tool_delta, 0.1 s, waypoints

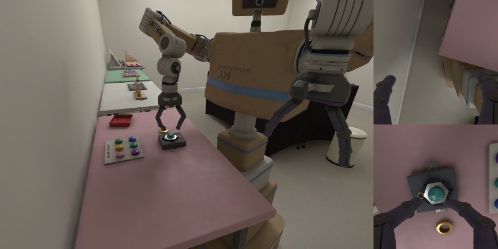R -62 319 692, 0 100 0, -99 0 -12, 41, tips 0 -31 146, 0 26 146. L 242 192 339, 0 100 0, -63 0 78, 126, tips 0 75 146, 0 -74 147. Base. Camera 397, 1 41 91, 100 -1 0

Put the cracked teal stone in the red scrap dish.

R499502514500500500486t500508499i500491498 L500500500500500500500 B500500500
